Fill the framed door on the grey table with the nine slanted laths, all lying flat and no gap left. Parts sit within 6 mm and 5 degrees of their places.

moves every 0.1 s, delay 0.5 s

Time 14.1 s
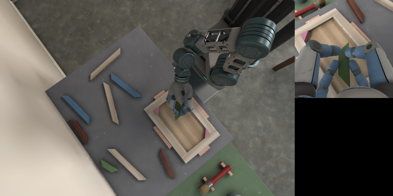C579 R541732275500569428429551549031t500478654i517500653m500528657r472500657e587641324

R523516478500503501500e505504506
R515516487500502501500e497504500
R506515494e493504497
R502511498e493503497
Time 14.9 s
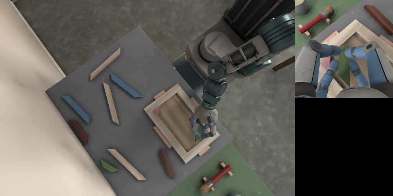C579 R563742254492569428436551557031t500478654i516500653m500528657r472500657e602642328

R496512500501500499500e489506498
R497513500e490507499
R499509501i501500500e494506500
Rt500498501i504500501m500493497r507500497
R499499499500500499500t500492502i512500503m500500499r499500499
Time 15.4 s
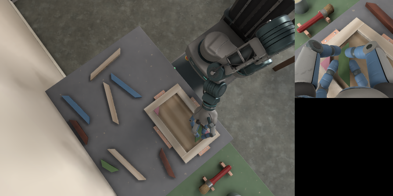C579 R563743254491569428436551557031t500478654i516500653m500528657r472500657e601643328

R499496499499500493500t500486503i518500505m500507501r493500501
R497495499498500486500i516500504m500508501r492500501
R496495499497500482500m500508501r493500501
R499494498497500482500m500504500r496500500
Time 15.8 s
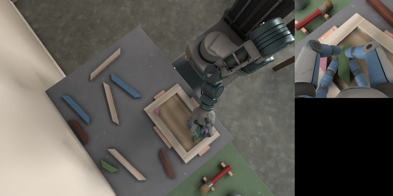C579 R562747254492570429436551558031t500478654i517500653m500528657r472500657e597645327

R506496498498500489500i502500500m500501500r499500500
R512499498
R515500498
R513500498
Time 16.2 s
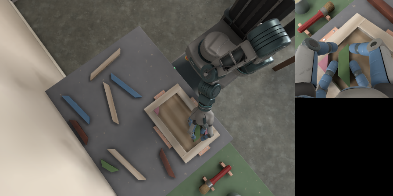C579 R562746253499570428442558557047t500467657i531500657m500533657r467500657e594646326

R509500498
R506500499
hold
hold
